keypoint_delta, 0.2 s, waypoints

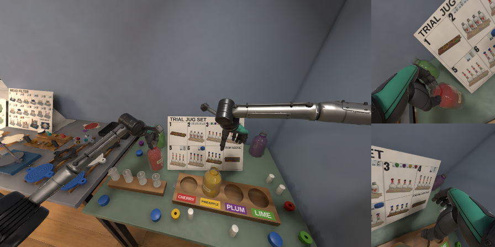R 193 371 411, 0 100 -1, 78 0 63, 77, tips 15 0 124, 21 92 125, 4 92 125, -13 91 122, -27 91 108. L -162 437 472, 0 100 0, -20 0 -98, 25, tips 15 -24 124, 22 -63 126, 4 -65 126, -12 -58 122, -28 -60 109. Base. Head -4 29. Camera 595, 0 55 84, 100 -1 0

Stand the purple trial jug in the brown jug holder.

R540489536500501503500500503t500500500i500500500m500501500r500501500l500503499 L502469496503501516497501485t504459481i499524490m501515493r500500500l500500500 B500500500
